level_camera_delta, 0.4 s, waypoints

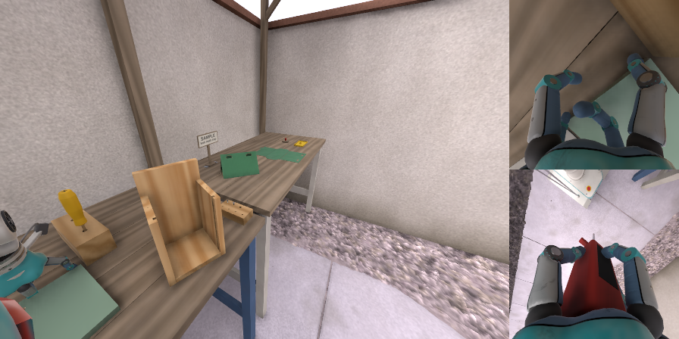R 300 100 5, -2 100 1, 70 1 71, 34, tips 0 -25 122, 22 0 122, 0 23 122, -25 0 122. L -494 406 230, -24 96 15, 49 -1 87, 118, tips 0 65 124, 32 0 123, 0 -66 120, 17 0 79. Base. Head 35 25. Camera 1270, 0 42 91, 100 0 0

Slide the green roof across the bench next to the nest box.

R500499500500500500485t500539469i453500451m501452450r550500449 L506499497500500500491t500496499i500500500m500504503r500500500 B500500500 E500501
